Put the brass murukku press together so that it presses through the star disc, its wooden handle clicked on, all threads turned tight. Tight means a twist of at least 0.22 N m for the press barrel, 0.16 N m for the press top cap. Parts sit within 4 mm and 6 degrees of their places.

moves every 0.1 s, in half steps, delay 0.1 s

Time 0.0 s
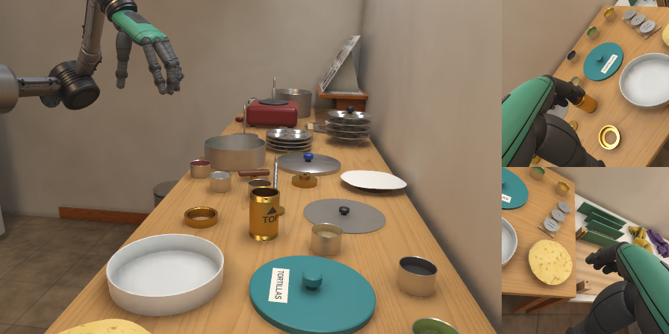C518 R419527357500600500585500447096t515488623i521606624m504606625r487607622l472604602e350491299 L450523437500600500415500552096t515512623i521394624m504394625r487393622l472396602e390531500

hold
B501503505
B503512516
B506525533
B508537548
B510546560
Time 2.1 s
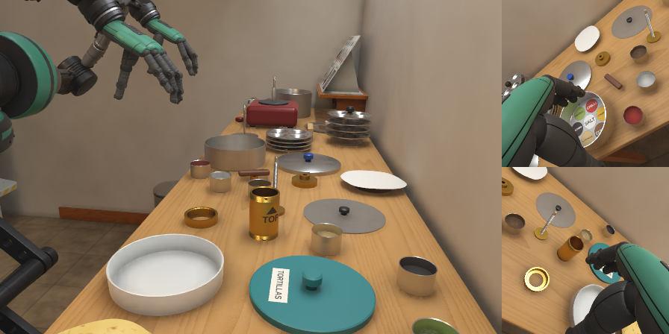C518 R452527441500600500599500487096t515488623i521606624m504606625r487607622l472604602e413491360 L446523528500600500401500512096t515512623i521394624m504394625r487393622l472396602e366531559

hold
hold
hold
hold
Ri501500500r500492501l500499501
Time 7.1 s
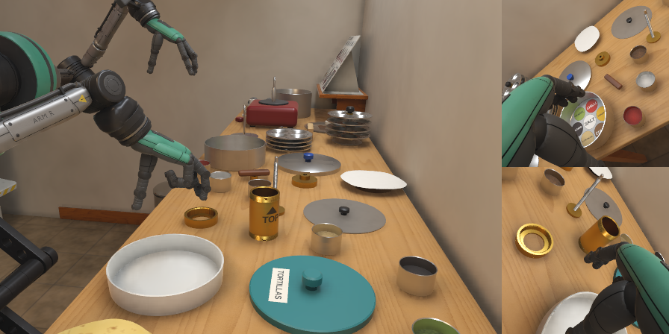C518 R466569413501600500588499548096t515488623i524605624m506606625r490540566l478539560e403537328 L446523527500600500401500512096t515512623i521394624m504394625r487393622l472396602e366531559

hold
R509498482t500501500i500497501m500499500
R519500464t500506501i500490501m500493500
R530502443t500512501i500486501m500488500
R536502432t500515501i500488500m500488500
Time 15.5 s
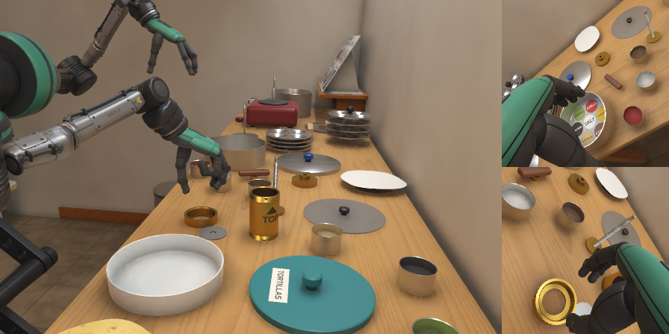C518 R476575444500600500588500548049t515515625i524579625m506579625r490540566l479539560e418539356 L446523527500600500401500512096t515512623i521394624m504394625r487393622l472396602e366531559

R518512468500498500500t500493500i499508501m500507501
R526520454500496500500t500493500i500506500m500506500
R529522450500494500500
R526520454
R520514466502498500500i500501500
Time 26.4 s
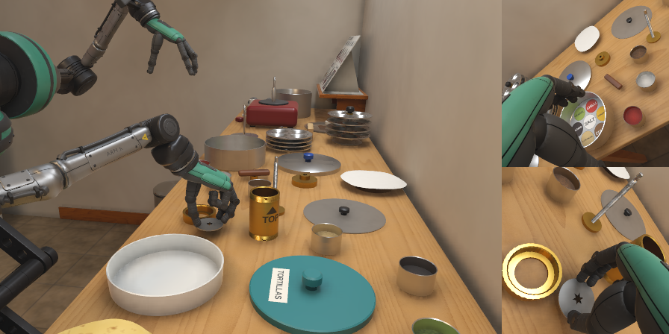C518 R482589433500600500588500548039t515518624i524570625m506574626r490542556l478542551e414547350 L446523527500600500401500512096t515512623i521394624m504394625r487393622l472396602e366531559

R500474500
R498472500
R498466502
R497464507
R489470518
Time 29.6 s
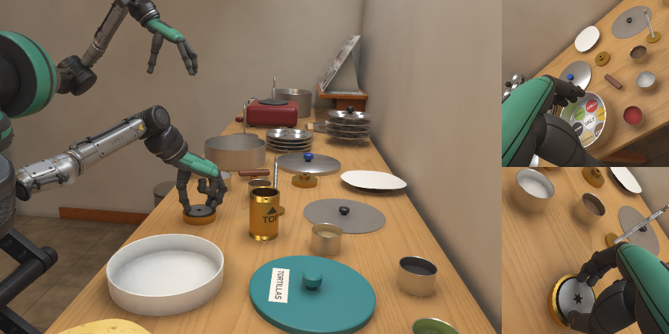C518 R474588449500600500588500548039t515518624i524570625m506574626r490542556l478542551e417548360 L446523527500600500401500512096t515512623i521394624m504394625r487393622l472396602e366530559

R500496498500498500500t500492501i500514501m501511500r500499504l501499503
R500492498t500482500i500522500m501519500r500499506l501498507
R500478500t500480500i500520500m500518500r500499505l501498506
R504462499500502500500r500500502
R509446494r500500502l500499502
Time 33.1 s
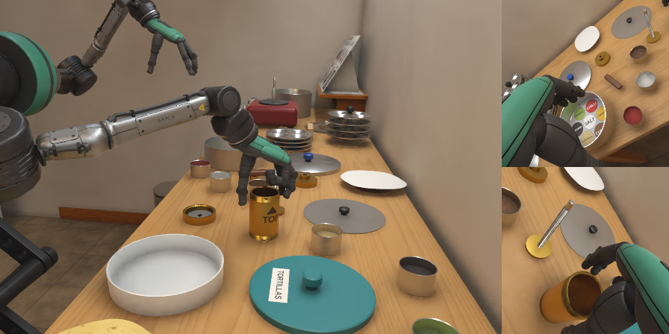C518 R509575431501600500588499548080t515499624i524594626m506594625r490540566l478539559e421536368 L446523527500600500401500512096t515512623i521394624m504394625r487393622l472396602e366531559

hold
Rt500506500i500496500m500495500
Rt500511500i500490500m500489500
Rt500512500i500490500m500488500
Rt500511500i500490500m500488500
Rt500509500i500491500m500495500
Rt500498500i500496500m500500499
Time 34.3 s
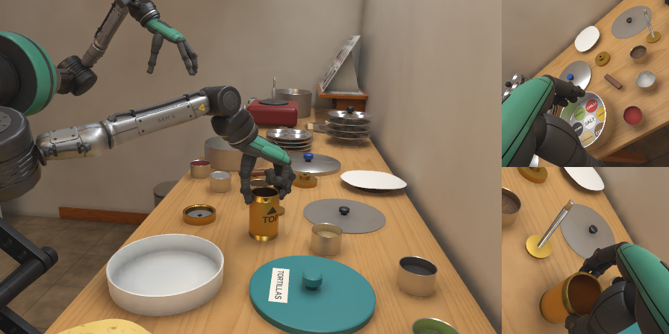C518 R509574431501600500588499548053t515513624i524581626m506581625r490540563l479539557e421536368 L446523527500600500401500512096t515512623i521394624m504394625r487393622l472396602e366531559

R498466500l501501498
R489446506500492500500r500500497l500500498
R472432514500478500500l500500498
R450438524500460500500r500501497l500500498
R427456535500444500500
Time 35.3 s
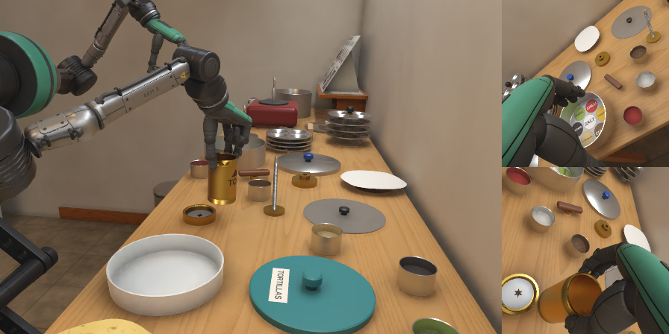C518 R487560442500600499547500588053t515512624i524580626m506580626r490541557l478541551e421535364 L446523527500600500401500512096t515512623i521394624m504394625r487393622l472396602e366531559

R446496527500466502500
R465498517500480500500i498486498r499502499
R483498507
hold
R500498498500500502500
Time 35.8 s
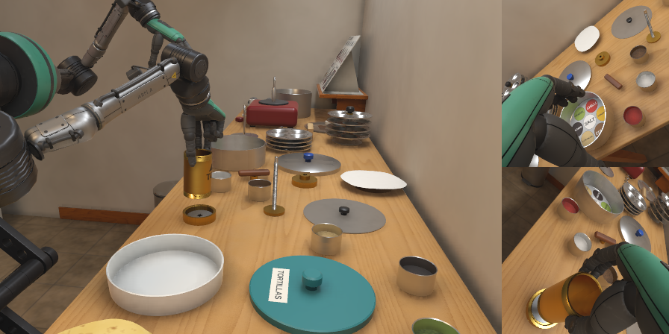C518 R474560449500600499517500599053t515512624i524580626m506580626r490543555l478542551e421537365 L446523527500600500401500512096t515512623i521394624m504394625r487393622l472396602e366531559

hold
hold
R498510502502500500500
R498522500
R498528498502500498500
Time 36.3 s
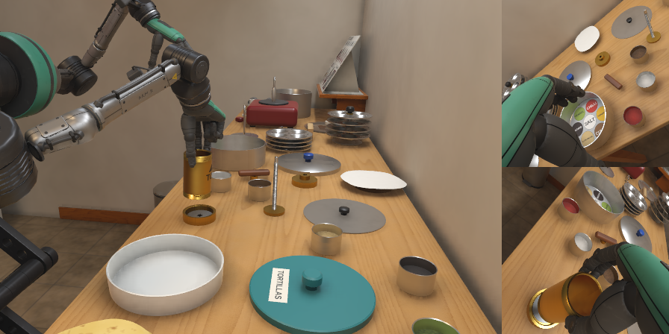C518 R474561449500600500517500599053t515512624i524580626m506580626r490543555l478542551e420538365 L446523527500600500401500512096t515512623i521394624m504394625r487393622l472396602e366531559

R500524498
R498522500
R498520500
R498518500
R500516500
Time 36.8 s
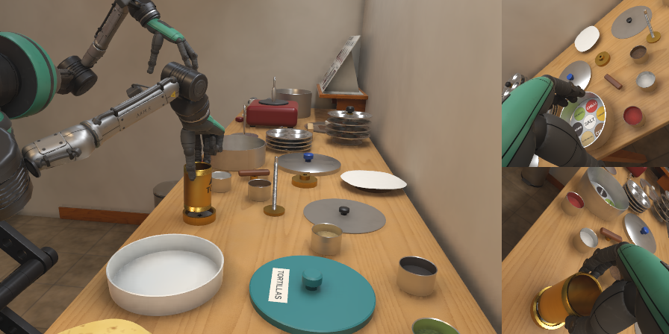C518 R473568449501600501517499599053t515512624i524580626m506580626r490543555l478542551e419542363 L446523527500600500401500512096t515512623i521394624m504394625r487393622l472396602e366531559

R500512500
R500510500
hold
hold
hold
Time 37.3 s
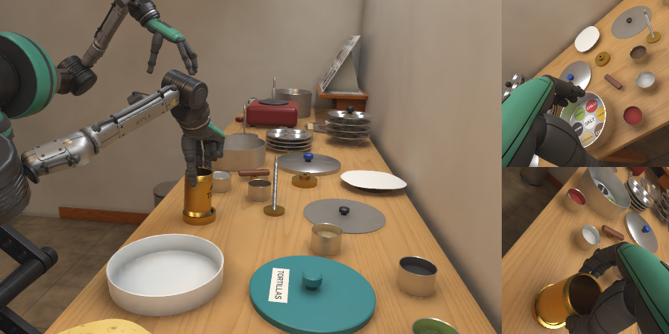C518 R474570449501600501517499599052t515512624i524580626m506580626r490543555l478542551e419543363 L446523527500600500401500512096t515512623i521394624m504394625r487393622l472396602e366531559

R496506501500510502500
R496506501500530502500
R496506503498544500500
R496506503500550500500t506530494m500484495
R497504505500552500500
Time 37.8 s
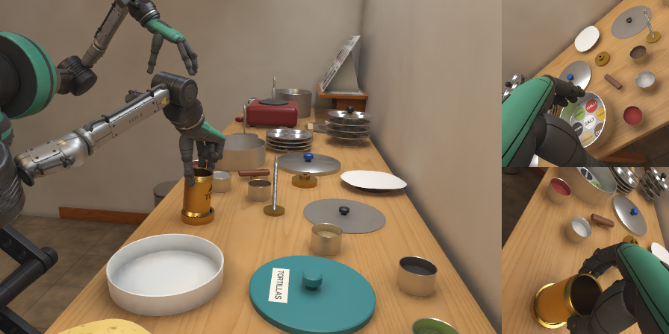C518 R474571449501600500535499594052t513513624i524579626m506581626r490543555l478542551e418544361 L446523527500600500401500512096t515512623i521394624m504394625r487393622l472396602e366531559

R497502505500552500500
R499500504500550500500
R500500502500550500500
R500502502500550498500
R501502504500550498500
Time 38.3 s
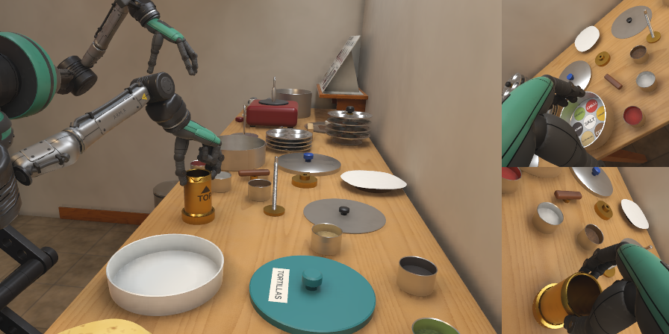C518 R473572450501600500576500565052t517512625i524580626m506580625r490543555l478542551e418544360 L446523527500600500401500512096t515512623i521394624m504394625r487393622l472396602e366531559

R501504504500550500500
R501504504500550500500
R501504504500550500500
R501506504500550500500
R503506504500550500500
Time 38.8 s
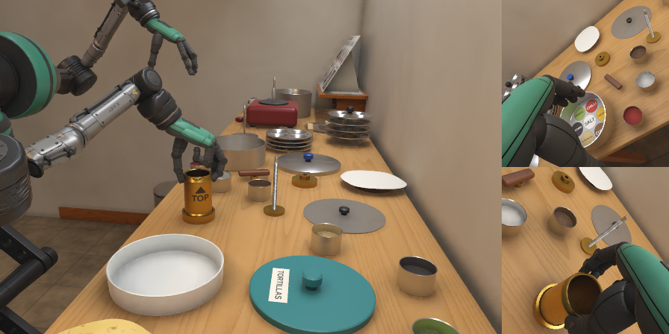C518 R473572450501600500597499526052t516512625i524579626m506580625r490543555l478542551e419544365 L446523527500600500401500512096t515512623i521394624m504394625r487393622l472396602e366531559

R503504504498550500500
R503504504498550500500
R505506503498550500500
R505506503500550500500
R504504501500550500500
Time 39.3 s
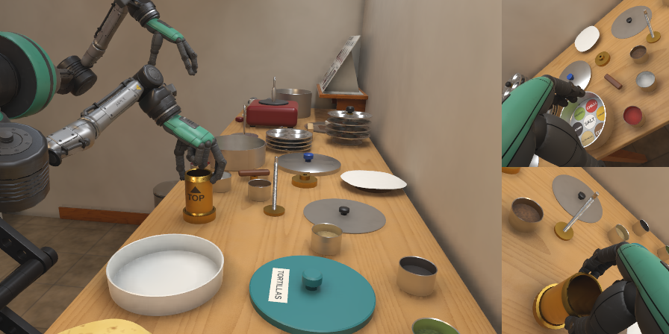C518 R474572451501600499599499485052t516512624i524579626m506579625r490543555l478542551e420543377 L446523527500600500401500512096t515512623i521394624m504394625r487393622l472396602e366531559

R502504502498550500500
R502504502498550500500
R504504501498550500500
R504506501500550500500
R504506499500540500500
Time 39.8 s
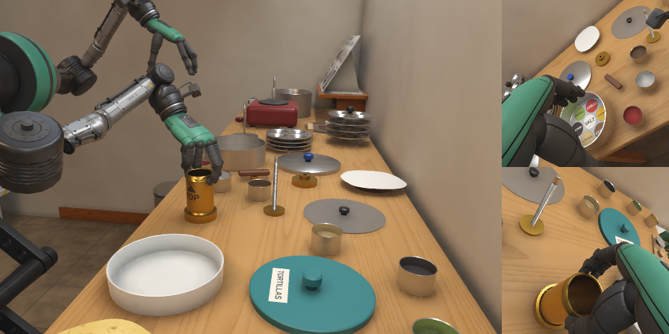C518 R475572451500600499582499443052t515512624i524579626m506580625r490543555l478542551e419542390 L446523527500600500401500512096t515512623i521394624m504394625r487393622l472396602e366531559

Rt502531493i499487498m499485497
R500506498498506502500
hold
hold
R500504500500498500500t501516498i499493499m500492498e505486493
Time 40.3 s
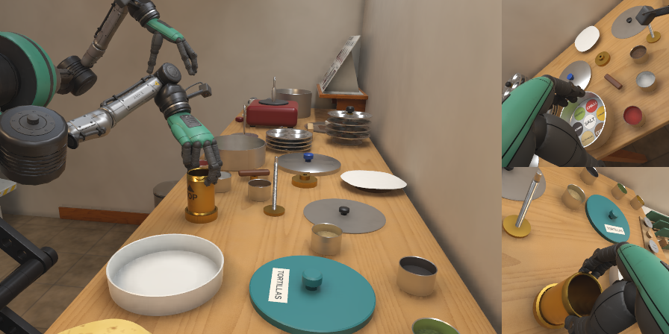C518 R475572451500600499571499429052t516512624i524579626m506580625r490543555l478542551e418541396 L446523527500600500401500512096t515512623i521394624m504394625r487393622l472396602e366531559

R500500502500494502500t500500501i500499500m500499500e506482491
R499500504500492502500t500499500i500501500m500501500e504486491
R497500505500486502500t500499500i500501500m500501500e507488482
R497498505502452500500t500499500i500502500m500502500e517470440
R496498503500414502500t500497500i500502500m500502500e523444398
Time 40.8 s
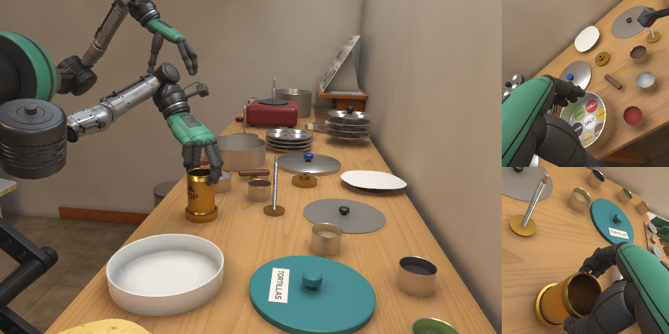C518 R475572452500600499575499433057t516510624i524582626m506582625r490543555l478542551e419538393 L446523527500600500401500512096t515512623i521394624m504394625r487393622l472396602e366531559

R495498495500396502500t500493500i500508500m500508500r500498504l500499503e516448385
R495502493501392504500t499493500i500508500m501509500
R495500497500390502500m501506500r500498507l501498506e493502403
R498498498502390502500r500500504l501499503
R498496498502390502500r500500504
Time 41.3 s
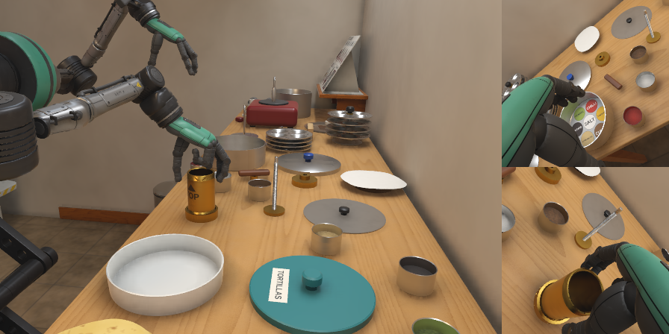C518 R474572452499600498597501524073t515502625i524590626m506591625r490541561l478540556e422530368 L446523527500600500401500512096t515512623i521394624m504394625r487393622l472396602e366531559

R499498496502392502500t500501500l500500502
R501498496502394500500t500501500r500500502
R503498495502394500500r500500502e499508504
R504498497502396502500l501500502
R504496499502398502500r500499501
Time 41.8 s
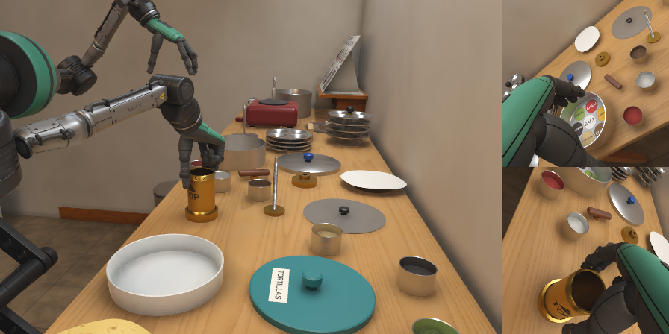C518 R474572451500600498535502594073t515503625i524591626m507591625r490541565l478539558e420534359 L446523527500600500401500512096t515512623i521394624m504394625r487393622l472396602e366531559

R502500500502400502500
R504500499502402500500
R502500500502424500500e505470589
R500498500502462500500
R502498498500490498500
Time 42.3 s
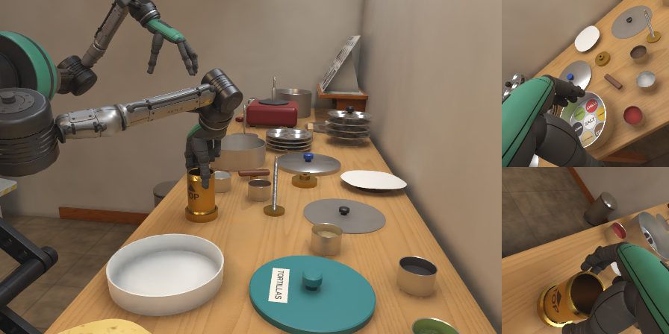C518 R474572451499600500459500591073t515503625i524591626m507591625r490540566l479539559e422532380 L446523527500600500401500512096t515512623i521394624m504394625r487393622l472396602e366531559

hold
R500500498
hold
hold
Rt500505500i500495500m500494500
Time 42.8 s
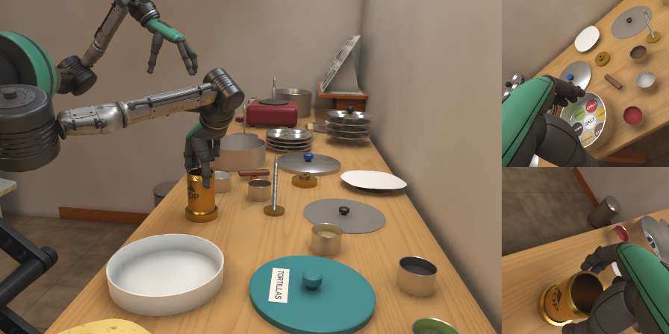C518 R474572451500600500457500590073t515503625i524591626m507591625r490540566l479539559e422531381 L446523527500600500401500512096t515512623i521394624m504394625r487393622l472396602e366531559

R500498502500502500500t500510500i500490500m500489500
R502498502500506500500t500511500i500489500m500488500
R502498502500506500500t500510500i500489500m500501500
R502498500500528500500t500505500i500489500
R500500502500564500500t500509499i499497499m500494498r500500499l500500499
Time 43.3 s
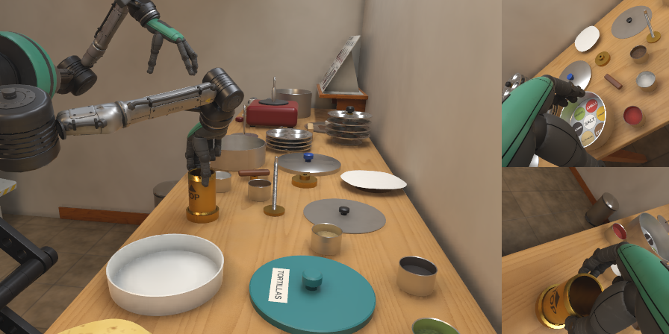C518 R474572451500600499460500592055t515511625i524580626m507583626r490540566l479539559e422531381 L446523527500600500401500512096t515512623i521394624m504394625r487393622l472396602e366531559

R498504500500592500500t502521497i498492499m499486498r500500497l500500497
R496508501502600500500t503529494i497488498m499484497
R496510501502602500500i498486498r500500497l501501497
R496510503500602500500t503529494i498483497m500483497r500500497
R496508503498602500500l501501498
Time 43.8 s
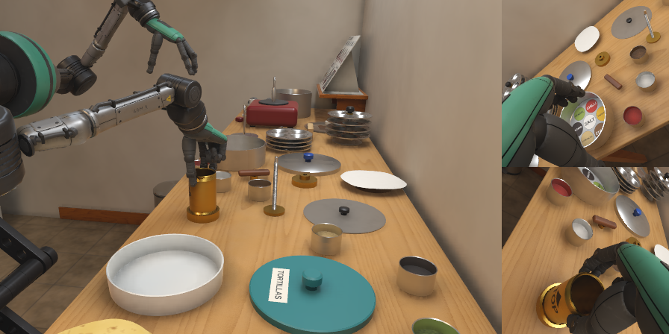C518 R474572452500600500542500591052t514515624i524580625m506583625r490540562l479540556e420533361 L446523527500600500401500512096t515512623i521394624m504394625r487393622l472396602e366531559

R498508502498602502500t504528494r500500497l500500498
R498510500500602500500
R498510502498602500500r500501497l500500498
R500508502498602500500
R500508502498604500500
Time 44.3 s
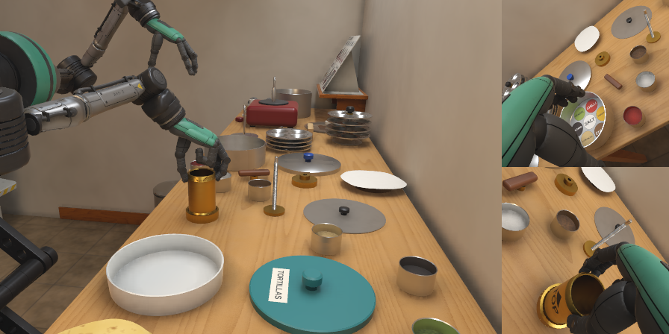C518 R475572452500600501598500522052t514514624i524580625m506583625r490541558l478541553e421528364 L446523527500600500401500512096t515512623i521394624m504394625r487393622l472396602e366531559

R500510502498604500500r500501498l500501498
R500510502498602502500
R498508500498580502500
R496508501496542503500r500502499
hold
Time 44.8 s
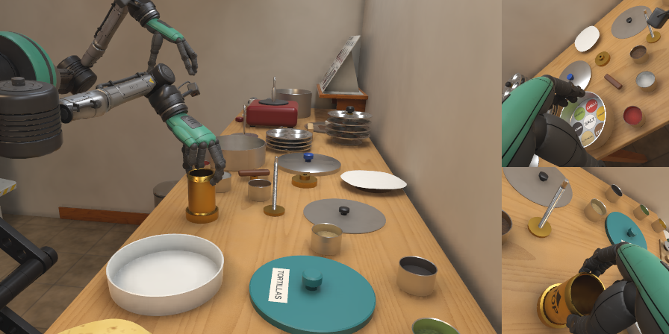C518 R475572452501600501583500445052t514514624i524580625m506583625r490542556l478542551e422528386 L446523527500600500401500512096t515512623i521394624m504394625r487393622l472396602e366531559

hold
hold
R494504501498498502500t503522496i499487498m500487497e502488500
R494498501498496502500t501507500i500496500m500496500e502480498
R494496501498494502500t499499500i500501500m500501500e501482496
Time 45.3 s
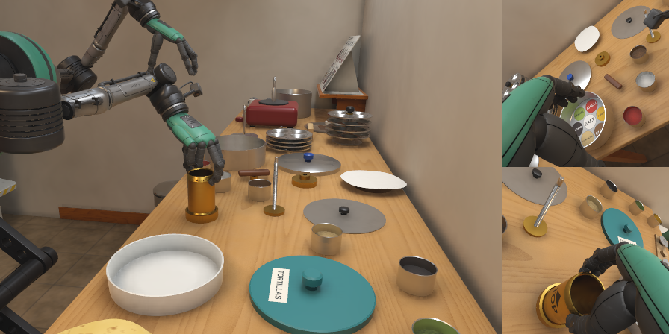C518 R475572452500600500583500444052t515514624i524580625m506583625r490543555l478542551e422527387 L446523527500600500401500512096t515512623i521394624m504394625r487393622l472396602e366531559

R494496501498488502500t499499500m500501500e502484489
R496498499498456500500t499499500i500502500m500502500
R496498499500420500500t499498500i500502500m500502500
R497498496500402502500t499493500i500505500m500505500r500499501l500499501e500498406
R497500496500398502500t500490500i500508500m500508500r500499502
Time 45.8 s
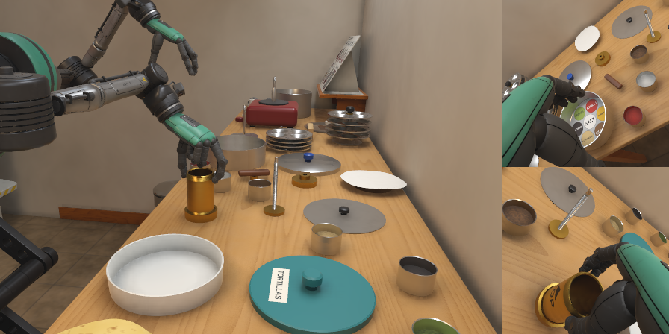C518 R474571453500600499598500481059t515511625i524584625m506586625r490543555l478541551e423524379 L446523527500600500401500512096t515512623i521394624m504394625r487393622l472396602e366531559

R497498496502398502500t500492500m500505500r500498506l500499504
R498500498502398502500t501497500m500501500r500499504
R502498498502400502500r500498506l501499506e490516451
R502500498502400500500r500499505
R504498497502398500500l501499504
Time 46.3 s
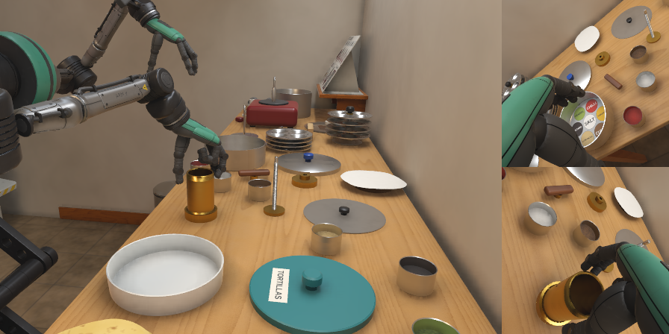C518 R474571452499600499575502566073t515503625i524591625m506591626r490540563l478540557e421527360 L446523527500600500401500512096t515512623i521394624m504394625r487393622l472396602e366531559

R504498497502398502500
R504498497502398502500r500500501
R504500497502400502500
R502500500502404500500
R500502500500408500500e507468600
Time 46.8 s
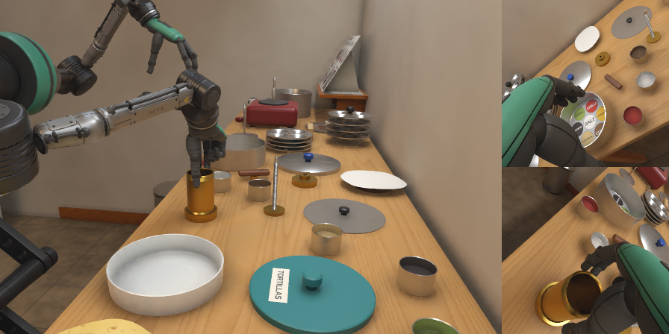C518 R474571451499600499503501600073t515503625i524591625m506591626r490540566l479539559e421533367 L446523527500600500401500512096t515512623i521394624m504394625r487393622l472396602e366531559

R500500500500436500500
R502496500500472500500
R502500498500494500500
hold
Ri500499500m500499500
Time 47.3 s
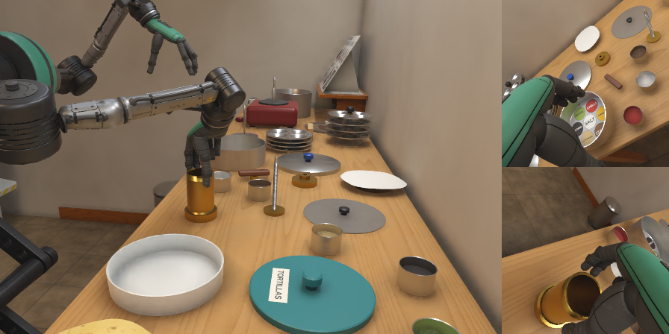C518 R474571452499600500457500590073t515503625i524591625m506591626r490540566l479539559e422529383 L446523527500600500401500512096t515512623i521394624m504394625r487393622l472396602e366531559

R500500498500502498500t500506500i500494500m500494500
R500500498500504498500t500511500i500488500m500488500
R499500496500506498500t500511500i500488500m501488500
R499500496502508498500t500510500i500488500m501496500
R499502496500534498500t500500499i499500500
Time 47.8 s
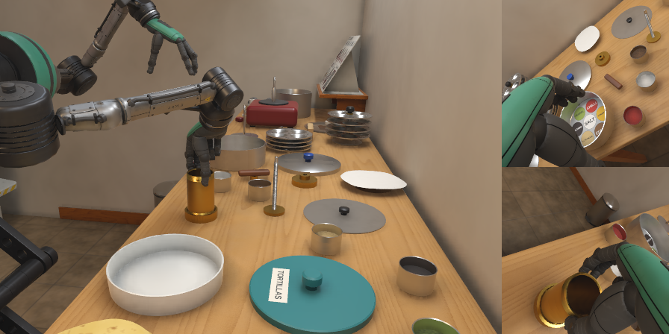C518 R474571451500600499460501592055t515511625i524581626m506582626r490540566l479539559e422529380 L446523527500600500401500512096t515512623i521394624m504394625r487393622l472396602e366531559

R500504498500570500500t501511499i499496499m500494498r500500499l500500499
R500506498500594500500t502523497i498490499m499488497r500500497l500500497
R498506498502602500500t503528495i498486498m499485496l501500497
R498508500502604500500r500500497
R498508502502602500500t503528494i498483497m500483496r500500497l501501497
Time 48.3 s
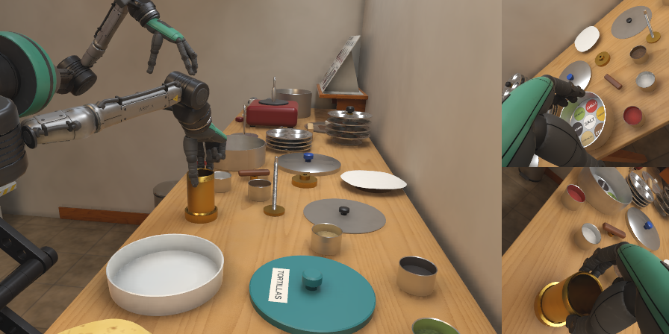C518 R474572451501600499529501596052t515514624i524581625m506582625r491540563l479539557e421531362 L446523527500600500401500512096t515512623i521394624m504394625r487393622l472396602e366531559

R498508502502602500500
R498508502500602500500i499484498r500500497l500500498
R498508502500602500500r499500497l500500498
R501508504500602500500
R501508504500604500500
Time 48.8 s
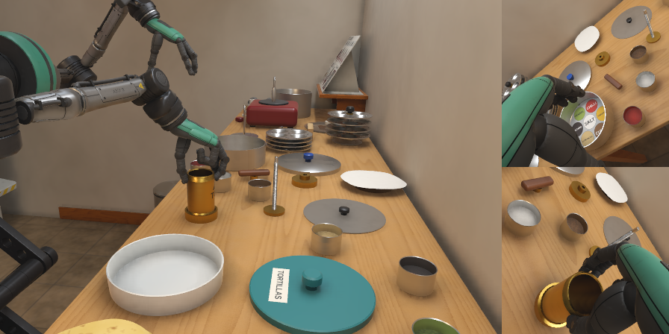C518 R474572452500600500593500536052t514514624i525580625m506581625r490540559l479540553e421523361 L446523527500600500401500512096t515512623i521394624m504394625r487393622l472396602e366531559

R501508504500604498500r500501499l500501499
R503508504500604498500
R503508504498602500500
R500508502498572500500t506529494r500501499l500501499
R500508502498534500500
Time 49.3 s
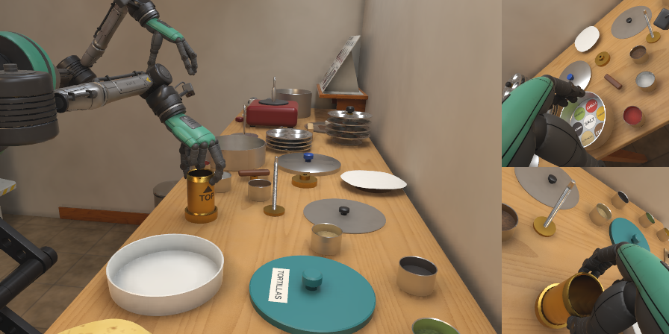C518 R475572452500600500586500449052t513513624i524579625m506581625r490541557l479541552e422524383 L446523527500600501401500512096t515512623i521394624m504394625r487393622l472396602e366531559

hold
Rr500501499
Rt505527495i498487498m500486497
R499504504500498500500t502512499i499494499m500494499e500492502
R499498506500496500500t499500500i501500500m500501500r500499501
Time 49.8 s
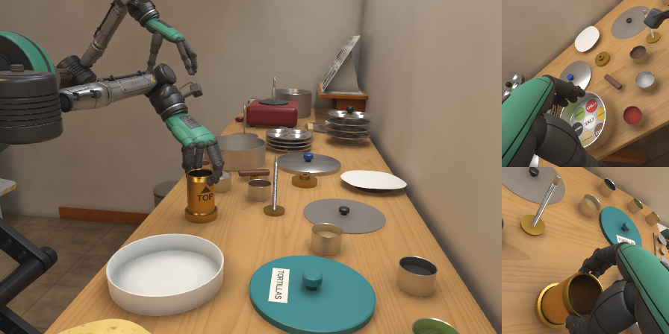C518 R475572452500600500582500442052t515513624i524580625m506581625r490542556l478541551e422524387 L446523527500600500401500512096t515512623i521394624m504394625r487393622l472396602e366531559

R497496507498494500500t500499500i500501500
R497496505498492500500t500498500i500501500m500501500
R494496503500466500500t500498500i500501500m500501500
R494498501500430500500t500496500i500503500m500503500
R496498499500406500500t500491500i499509500m500509500r500499502l500500503
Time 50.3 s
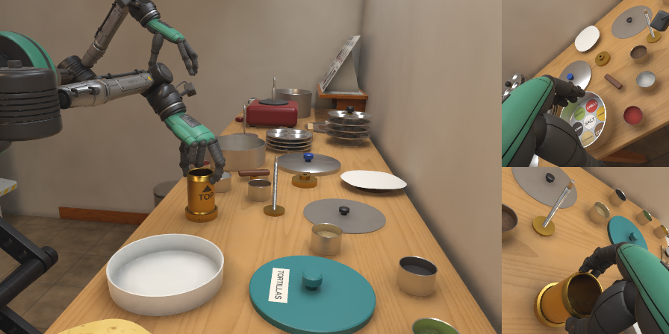C518 R474571453500600500591500459058t514510624i525583625m506584625r490541557l478541551e422523385 L446523527500600500401500512096t515512623i521394624m504394625r487393622l472396602e366531559

R495500497500398500500t501493500i499510500r500499506l500499503e498500407
R497500496500398500500i499505500m500504500l501498506
R498498498500398502500
R500498498502398502500i500498500m500499500r500500502l500500503
R499498496502398502500i500499500r500500502l500500502e490520459
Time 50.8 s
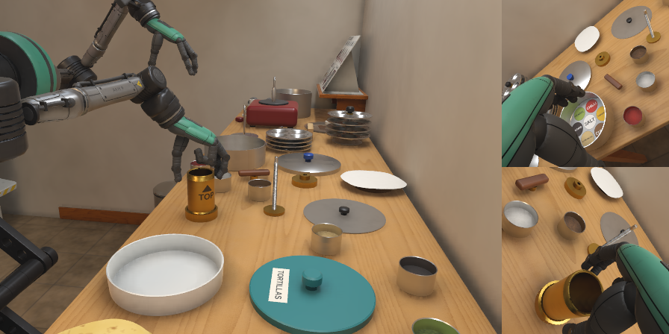C518 R473571453500600498592501539074t515503624i524592625m506592625r490540563l479539557e421524363 L446523527500600500401500512096t515512623i521394624m504394625r487393622l472396602e366531559

R501498496502400500500r500500502
R502498498502402500500r500500502
R504500497500402502500l500500501
R502500498500400502500
R502500500500400500500
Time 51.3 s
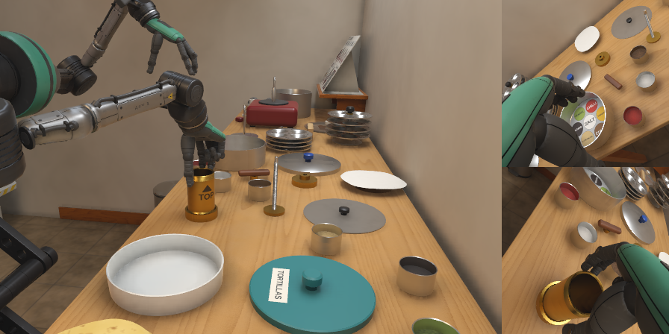C518 R474571452500600499518501598074t515503624i524591625m506591625r490540566l479539559e421531361 L446523527500600500401500512096t515512623i521394624m504394625r487393622l472396602e366531559

R502502500500402500500e507486597
R500500500500422500500
R500498500500460500500e500476551
R500498498500488498500
hold
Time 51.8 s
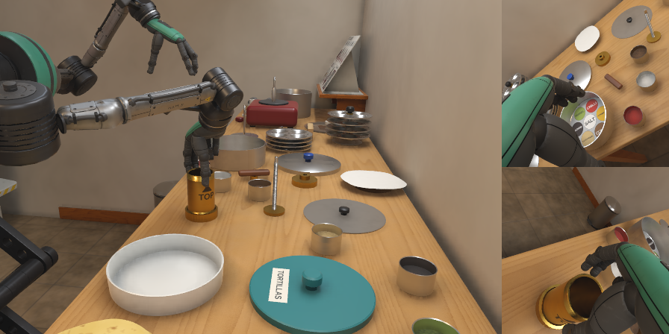C518 R473571452500600500457500590074t515503624i524591625m506591625r490540566l478539560e422529381 L446523527500600500401500512096t515512623i521394624m504394625r487393622l472396602e366531559

R502500498
hold
hold
hold
Rt500503500i500498500m500498500
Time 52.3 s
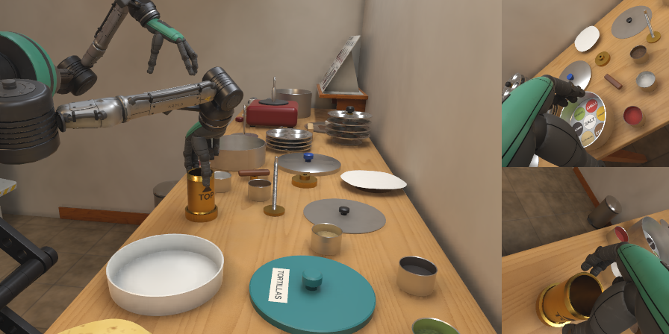C518 R474571452501600499457501590074t515503624i524591625m506591625r490540566l478539560e422528381 L446523527500600500401500512096t515512623i521394624m504394625r487393622l472396602e366531559

R500500500500502500500t500509500i500492500m500492500
R502500500500504502500t500513500i500488500m500488500
R502500500500506502500t500512500i500488500m501488500
R502500500500512500500t500511500m501500500
R502502500500542500500t500504500i500499500m500499499
